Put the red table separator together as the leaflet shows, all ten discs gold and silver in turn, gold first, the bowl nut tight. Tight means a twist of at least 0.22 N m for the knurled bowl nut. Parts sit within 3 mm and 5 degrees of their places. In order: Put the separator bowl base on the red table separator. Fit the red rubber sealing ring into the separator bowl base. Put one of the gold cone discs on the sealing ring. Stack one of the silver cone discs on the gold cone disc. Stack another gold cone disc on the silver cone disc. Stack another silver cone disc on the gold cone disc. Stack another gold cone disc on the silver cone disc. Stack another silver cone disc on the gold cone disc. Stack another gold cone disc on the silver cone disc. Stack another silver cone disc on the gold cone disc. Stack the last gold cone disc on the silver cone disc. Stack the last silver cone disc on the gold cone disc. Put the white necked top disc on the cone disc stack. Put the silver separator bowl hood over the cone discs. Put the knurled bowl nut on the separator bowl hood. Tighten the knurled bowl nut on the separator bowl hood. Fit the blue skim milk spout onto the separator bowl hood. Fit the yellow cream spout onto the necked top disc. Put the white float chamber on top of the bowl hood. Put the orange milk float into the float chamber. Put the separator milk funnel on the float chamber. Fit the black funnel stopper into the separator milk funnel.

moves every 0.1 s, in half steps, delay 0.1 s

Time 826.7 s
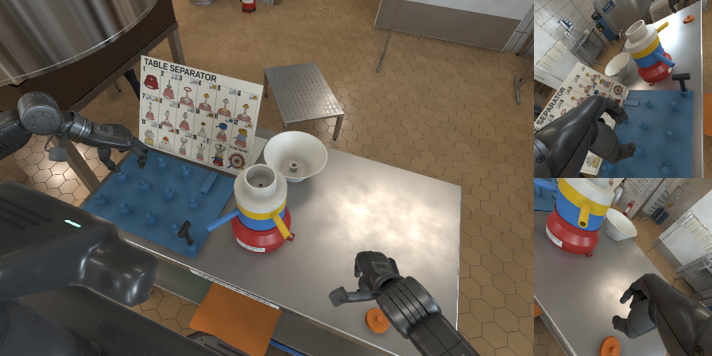C553 R553675309500600500505500600014t515526624i515567625m507543574r490540566l478539560e582612214 L413655378500600501407500463042t515482625i523425626m506425625r490460566l478461559e331622324

R563556443
R552544454
R537532469e487498471
R520516485
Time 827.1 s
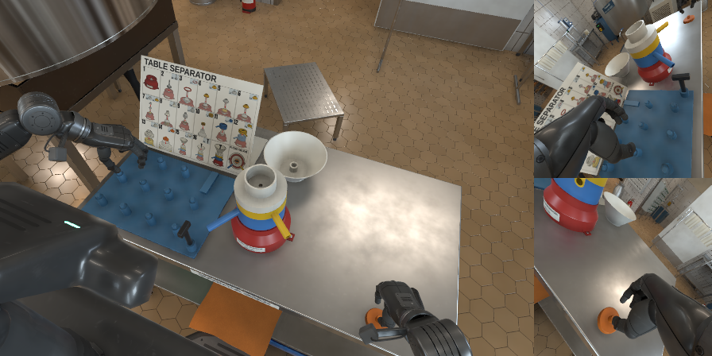C553 R567688296499600500506500600015t515525624i515568625m507544574r490540566l478539560e576617199 L413654378500600501407500463042t515482625i523425626m506425625r490460566l478461559e331622324

hold
hold
hold
hold
hold
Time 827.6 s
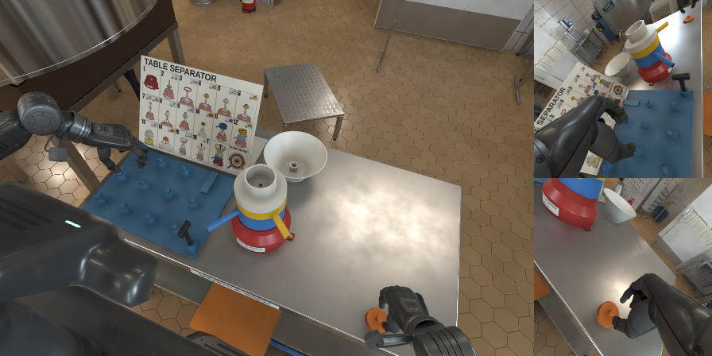C553 R568689295500600500506500600015t515525624i515568625m507544574r490540566l478539560e575616197 L413655378500600501407500463042t515482625i523425626m506425625r490460566l478461559e331622324

hold
R499500503
hold
R499500503
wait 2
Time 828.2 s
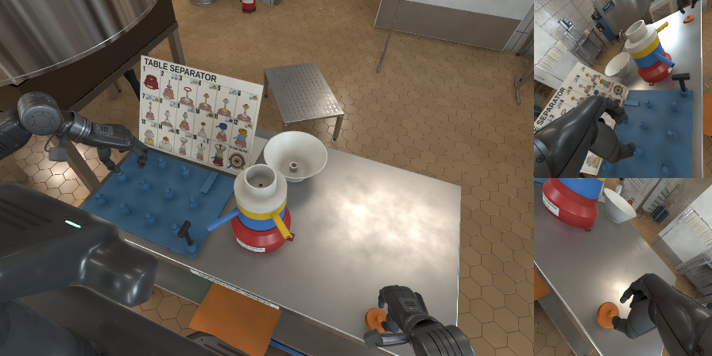C553 R568689295500600500505500600015t515525624i515568625m507544574r490540566l478539560e575616198 L413655378500600501407500463042t515482625i523425626m506425625r490460566l478461559e331622324

R501518502
R501536502
R503542501
R503536501
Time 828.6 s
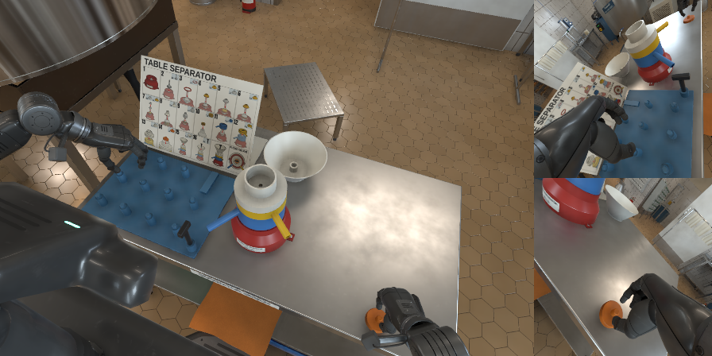C553 R568694295500600500506500600015t515525624i515568625m507544575r490540566l478539560e576616199 L413655378500600501407500463042t515482625i523425626m506425625r490460566l478461559e331622324

R500522500
hold
R501498502499500498500
hold
